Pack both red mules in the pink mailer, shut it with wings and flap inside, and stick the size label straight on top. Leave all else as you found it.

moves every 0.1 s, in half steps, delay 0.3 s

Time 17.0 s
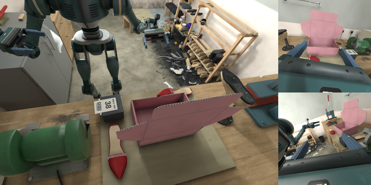C553 R398582376600507503503508400110e335632427 L536595401510507401401512491110e511629519

hold
R510514494508504512500 L476506484504512500500
R526536482522508532500 L439514457508532498500
R532552474529514544500 L411518443514546496500
R528558470531520548500 L399520443516552492500
R518558470529524548500 L397522455518554486500
R510556468525530546500 L400524469518552482500
R500554466521536544500e488468470 L408528479520550478500
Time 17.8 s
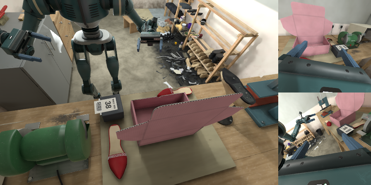C553 R404590372595531499491523403110e331627423 L522598392486514402402514516110e521625515

R492552466517538542500e496472472 L416530487522550474500
R482548462516542540500e496472474 L426534495522548470500
R474544460512546538500e496474476 L440538503524544466500
R466538460506550534500e498480480 L456542511524542462500
R459530457500552530491e500486486 L472542516524538462491
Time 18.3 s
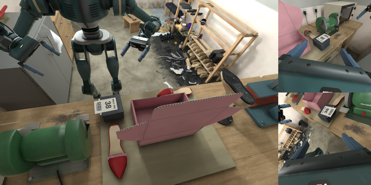C553 R405605363572568483451532419110e326617414 L497605385449538423424523561110e543611498

R451522455496554528500 L486542520528534462500
R447516455494554526470 L498542522530532460471
R442510459490554522500 L510538522528528460500
R442504461486552518500e486478494 L518534524528524462500
R458500473488536512500e482476496 L518522520520514474500
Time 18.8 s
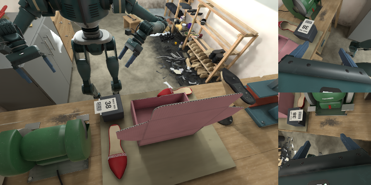C553 R394613352535584459412513454097e326612409 L489617388447572456460524588097e550602478

R480500488494516506500e490486498 L510510508510506488500
L502502502
hold
hold
hold
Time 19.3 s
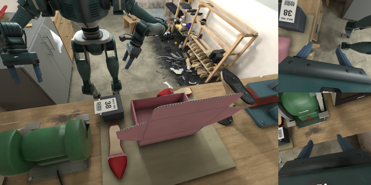C553 R383614345509583445401500484080e323607408 L492623392460589478478514596079e549601466

hold
B501502500
B503506500
B504510500
B506513500
B508517500
B510520500
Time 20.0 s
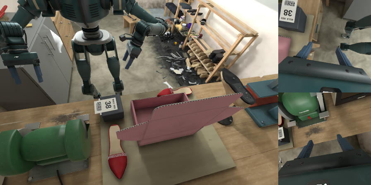C553 R384614344509583445401500483080e324607407 L492622392460589478478514596079e550601465

B511523500
B512526500
B513529500
B514532500
B515534500
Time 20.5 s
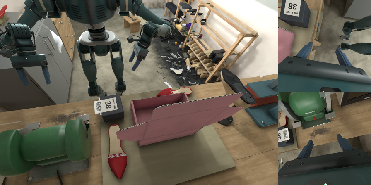C553 R395614342509583445401500483080e335607405 L503623390460589478478514596079e560601463

B517535500
B518536500
B518538500
B518539500
B517539500
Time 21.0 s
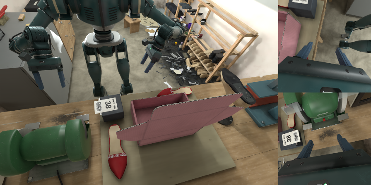C553 R413614338509583445401500483080e353607401 L522623386460589478478514596079e579601459

B517539500
B518538500
B518537500
B517536500
B516535500
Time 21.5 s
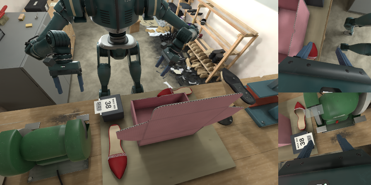C553 R436614333509583445401500483080e376607396 L544623381460589478478514596079e601601454

B515533500
B514530500
B513528500
B512525500
B510522499
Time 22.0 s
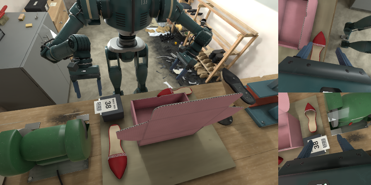C553 R457614328509583445401500483080e397607391 L565623376460589478478514596079e622601449

B509519500
B507516500
B506512500
B504509500
B502505500
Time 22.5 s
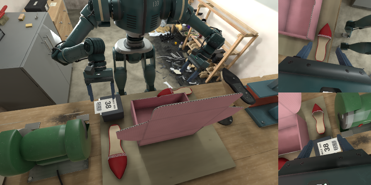C553 R471614324509583445401500483080e411607388 L579623372460589478478514596079e636601445

hold
hold
hold
hold
hold
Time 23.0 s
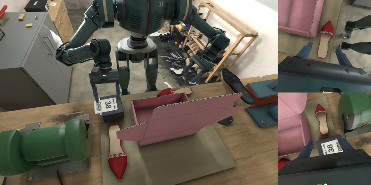C553 R475614324509583445401500483080e415607387 L583623371460589478478514596079e640601444

R506524476504500500500 L500518498504500500500
R513550452508500500500 L502536496506500502500
R519568432510500502500 L504550494510500502500
R521576424510500502500 L504556494510498502500
R523580420510500502500 L502558492510498502500
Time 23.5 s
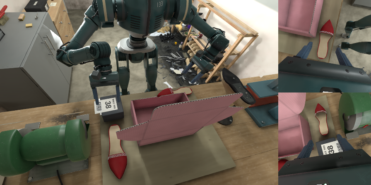C553 R476617320509584447401500483080e416608386 L583625371460589479478512597079e640601444

R521580424510500500500 L502556494512500502500
R519566436508498500500 L504546494510500500500
R513548452506500502500 L502534496506500500500
R508524474 L502518498
R504508492500500500500
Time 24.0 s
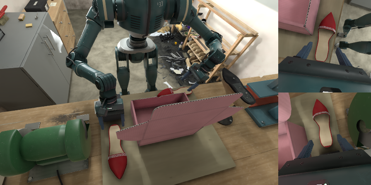C553 R481638300508589456401501484080e429611380 L584640369458590488477502597079e637606443

L500500500
hold
R500504498 L500504500
R500528488 L498528500
R502552482 L494552498
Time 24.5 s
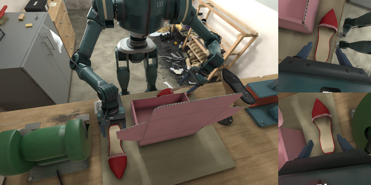C553 R482643296508590457401501483080e434611377 L585643369458590490477500597079e636607443

R502558486 L494558498
R500548492 L498548500
R500538498 L500538502
R500528500 L500528500
R500514500 L500516500
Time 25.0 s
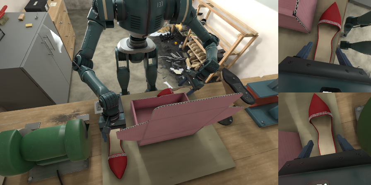C553 R483653292508590458401501483080e436612377 L584654369458590490477500597079e635610444

R500504500
hold
R500500500500500500460 L500498500500500500460
R498500500500500500460 L500498500500500500460
R500500500500500500460 L500500500500500500460
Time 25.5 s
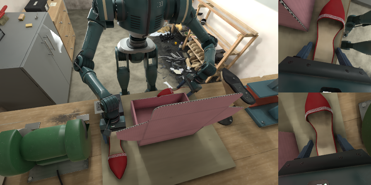C553 R483658292508590457401501483080e437614378 L584659369458590490477500597079e634612445

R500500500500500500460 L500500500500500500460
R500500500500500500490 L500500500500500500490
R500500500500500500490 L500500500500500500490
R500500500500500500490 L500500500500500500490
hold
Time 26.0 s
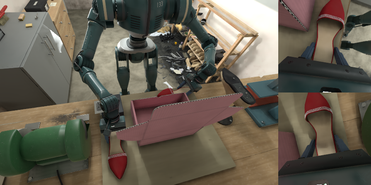C553 R482658292508590457401500483063e437614378 L584658369458590490477500597062e634612445

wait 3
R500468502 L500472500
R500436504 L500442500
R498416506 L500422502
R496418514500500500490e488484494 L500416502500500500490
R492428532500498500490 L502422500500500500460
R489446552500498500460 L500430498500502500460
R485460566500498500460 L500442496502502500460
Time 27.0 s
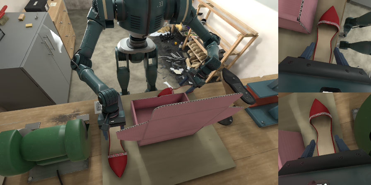C553 R482647293508590457401501483064e435611377 L584648369458590490477501597064e635609444

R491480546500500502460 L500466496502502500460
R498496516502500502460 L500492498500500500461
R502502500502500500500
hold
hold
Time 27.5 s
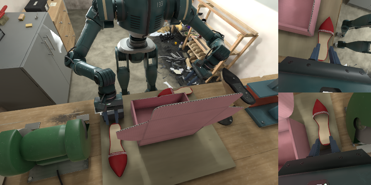C553 R480633305508590456402500482031e427610380 L584631369458590491478500598030e637604439

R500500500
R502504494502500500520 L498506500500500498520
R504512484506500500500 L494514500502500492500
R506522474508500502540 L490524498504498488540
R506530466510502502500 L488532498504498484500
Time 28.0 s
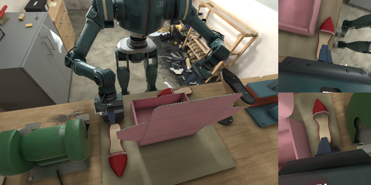C553 R480633305508590457402500482000e427610380 L584632368459590490478501597000e637604439

R508532462512502502540 L488538500504498482540
R510532462514502502534 L486538500504498482533
R508528466512502502540 L488532498502498484540
R506522472508500500537 L490524498502500488536
R504514482506500500500 L492516500502500492500
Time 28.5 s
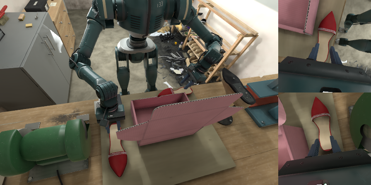C553 R482640297506594466401500483040e435608375 L581640368471595493476500597041e634606435

R502506492 L496508500
L500502500
hold
hold
R502528488504500502500 L498530500
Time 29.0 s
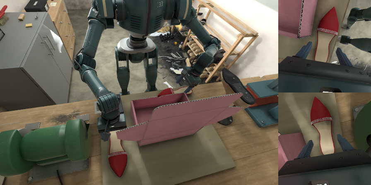C553 R483644292506596472401501484082e443605371 L579644368479598495476500597081e631608432

R504552478508500502500 L496556500
R504558482 L498560500
R502548490502500500500 L498550500
R500538498 L498538500
R500528500 L500528500
R500516500 L502514500
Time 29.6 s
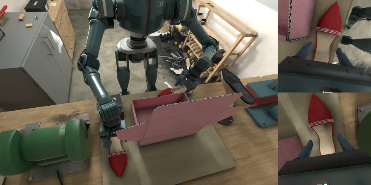C553 R484653289505597476401501484082e448605369 L579653368479598495476500597081e630611433

hold
hold
R500500500500500500460 L500500500500500500460
R500500500500500500460 L500500500500500500460
R500500500500500500460 L500500500500500500460
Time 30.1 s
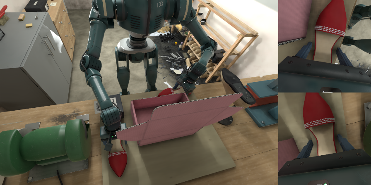C553 R484659288504597476401501484082e450606370 L578660368479598494476500597081e630613435

R502500500500500500460 L500500500500500500460
R500500500500500500490 L500500500500500500490
R500500500500500500490 L500500500500500500490
R500500500500500500490 L500500500500500500490
hold
hold
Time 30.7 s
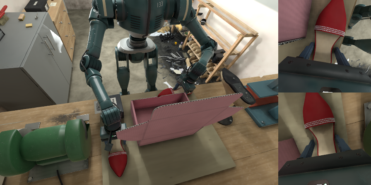C553 R484659288504597476401500484069e450606369 L578660368479598494476500597069e630613435

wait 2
R500484502 L500484500
R500464504 L500464500
R498440506 L500442500
R496424512 L500428500
R494420526e474494502 L500422502
R492428540 L500424502
R485442564 L500426498500502500500
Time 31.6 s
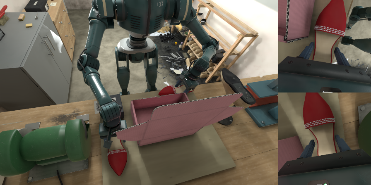C553 R484650290504597476401500484069e448604369 L578651368479598494476500597069e631611433

R481452586502498500500 L500430494500504500500
R485460592502492500500e428502529 L500442492500504500500e506468474
R491460588500484502500e434492525 L502458492500504500500e506468478
R505464580500470502500e448488519 L504474490502502500500e502476484
R519468568498458502500e460478512 L502484488e500482488
